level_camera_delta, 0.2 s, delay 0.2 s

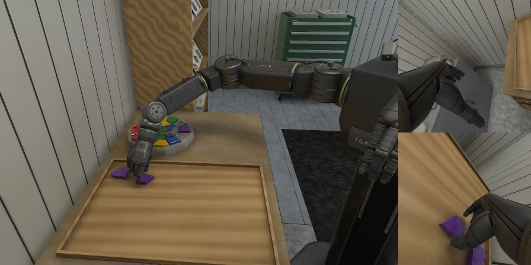R -186 554 680, -18 98 4, -20 1 -98, 32, tips 13 9 105, 12 70 105, 5 37 62, -8 34 56, -18 33 50. L 274 246 341, 0 100 0, 77 0 64, 81, tips 13 10 103, 18 -89 104, 3 -90 105, -11 -90 102, -24 -88 86. Base. Camera 586, -1 51 86, 100 1 0

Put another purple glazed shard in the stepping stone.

R500510500500500500491t500506500i501493500m500500500r500500500l500500500 L500500500 B500500500
